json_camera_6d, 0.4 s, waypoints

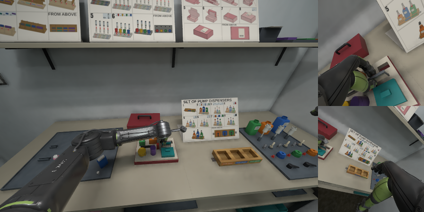R 383 42 208, 0 87 50, 17 -49 85, 96, tips 15 -12 123, 21 106 124, 4 106 125, -13 107 122, -28 104 102. L 32 224 663, 5 87 49, 11 49 -87, 13, tips 15 -32 125, 24 -61 126, 6 -61 125, -10 -40 66, -21 -39 58. Base. Head 10 30. Camera 606, 0 -86 -51
{"right": {"position": [0.383, 0.042, 0.208], "rotation": [-0.985, -0.085, 0.149, 0.171, -0.491, 0.854], "gripper": 0.096, "thumb": [0.015, -0.012, 0.123], "index": [0.021, 0.106, 0.124], "middle": [0.004, 0.106, 0.125], "ring": [-0.013, 0.107, 0.122], "little": [-0.028, 0.104, 0.102]}, "left": {"position": [0.032, 0.224, 0.663], "rotation": [0.993, -0.093, 0.069, 0.106, 0.488, -0.867], "gripper": 0.013, "thumb": [0.015, -0.032, 0.125], "index": [0.024, -0.061, 0.126], "middle": [0.006, -0.061, 0.125], "ring": [-0.010, -0.040, 0.066], "little": [-0.021, -0.039, 0.058]}, "base": [0.000, 0.000, 0.000], "head": [0.171, 0.528]}

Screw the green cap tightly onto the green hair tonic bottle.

{"right": {"position": [0.383, 0.042, 0.208], "rotation": [-0.985, -0.083, 0.150, 0.171, -0.491, 0.854], "gripper": 0.096, "thumb": [0.015, -0.012, 0.123], "index": [0.021, 0.106, 0.124], "middle": [0.004, 0.106, 0.125], "ring": [-0.013, 0.107, 0.122], "little": [-0.028, 0.104, 0.102]}, "left": {"position": [0.019, 0.199, 0.652], "rotation": [0.992, -0.097, 0.077, 0.114, 0.486, -0.866], "gripper": 0.014, "thumb": [0.015, -0.032, 0.125], "index": [0.024, -0.061, 0.126], "middle": [0.006, -0.062, 0.125], "ring": [-0.010, -0.040, 0.066], "little": [-0.022, -0.039, 0.059]}, "base": [0.000, 0.000, 0.000], "head": [0.171, 0.528]}
